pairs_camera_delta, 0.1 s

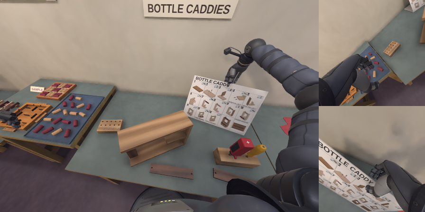R 429 -143 668, -13 87 48, 33 -42 85, 30, tips 15 24 124, 21 69 126, 3 69 125, -13 70 122, -28 72 109. L -548 93 376, 0 69 73, -29 70 -66, 45, tips 15 -17 124, 21 -77 125, 4 -77 125, -12 -77 122, -28 -79 109. Base. Head -12 47. Camera 653, 0 -68 -73

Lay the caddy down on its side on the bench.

R: position x=+0 y=-1 z=-1 grip=-1 thumb thumb_x=+0 thumb_y=+0 thumb_z=+0 index index_x=+0 index_y=+0 index_z=+0 middle middle_x=+0 middle_y=+0 middle_z=+0 ring ring_x=+0 ring_y=+0 ring_z=+0 little little_x=+0 little_y=+0 little_z=+0 | L: position x=+0 y=+0 z=+0 grip=+1 thumb thumb_x=-1 thumb_y=-1 thumb_z=+0 middle middle_x=+0 middle_y=+0 middle_z=+0 ring ring_x=+0 ring_y=+0 ring_z=+0 little little_x=+0 little_y=+0 little_z=+0 | base forward=+0 left=+0 turn_left=+0.0
